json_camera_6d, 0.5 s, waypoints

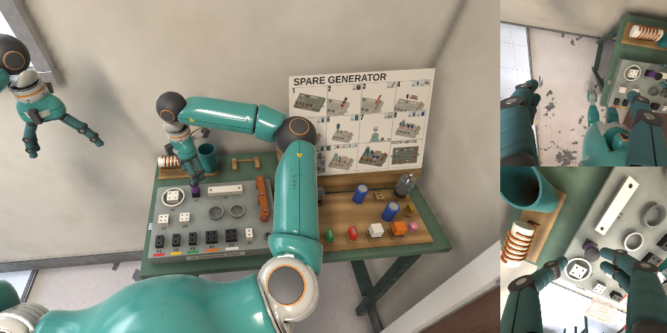R -176 18 883, 4 68 73, 63 55 -54, 47, tips 0 -33 145, 12 32 146, -12 32 146. L -447 -51 730, 1 66 75, 98 -14 11, 126, tips 0 75 145, 12 -74 147, -12 -74 147. Base. Camera 1621, -1 -66 -75
{"right": {"position": [-0.176, 0.018, 0.883], "rotation": [0.773, -0.485, 0.409, 0.633, 0.553, -0.541], "gripper": 0.047, "thumb": [0.000, -0.033, 0.145], "index": [0.012, 0.032, 0.146], "middle": [-0.012, 0.032, 0.146]}, "left": {"position": [-0.447, -0.051, 0.730], "rotation": [-0.181, -0.738, 0.650, 0.983, -0.141, 0.113], "gripper": 0.126, "thumb": [0.000, 0.075, 0.145], "index": [0.012, -0.074, 0.147], "middle": [-0.012, -0.074, 0.147]}, "base": [0.000, 0.000, 0.000]}

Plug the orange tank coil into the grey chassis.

{"right": {"position": [-0.255, -0.044, 0.982], "rotation": [0.993, -0.097, 0.064, 0.115, 0.740, -0.662], "gripper": 0.052, "thumb": [0.000, -0.035, 0.145], "index": [0.012, 0.034, 0.146], "middle": [-0.012, 0.035, 0.146]}, "left": {"position": [-0.447, -0.051, 0.730], "rotation": [-0.181, -0.737, 0.651, 0.983, -0.142, 0.113], "gripper": 0.126, "thumb": [0.000, 0.075, 0.145], "index": [0.012, -0.074, 0.147], "middle": [-0.012, -0.074, 0.147]}, "base": [0.000, 0.000, 0.000]}
